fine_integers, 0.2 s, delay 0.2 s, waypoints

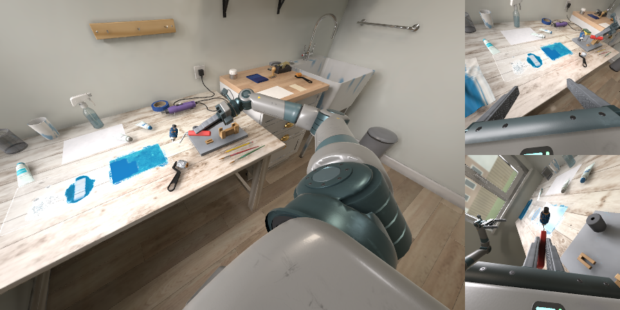R 615 -326 126, 29 88 -38, 35 -47 -81, 17. L 563 358 185, 45 -63 -63, -62 -73 30, 128. Base. Camera 112 -56 549, 50 -48 -72, -69 -72 0
61450,-32617,12624,-19948,-1797,-5382,1666,56325,35824,18499,23398,-6783,9048,12800,0,0,0

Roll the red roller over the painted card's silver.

61347,-43243,12075,-19191,-8552,-5951,0,56367,35862,18446,23391,-6855,8985,12800,19,17,-1
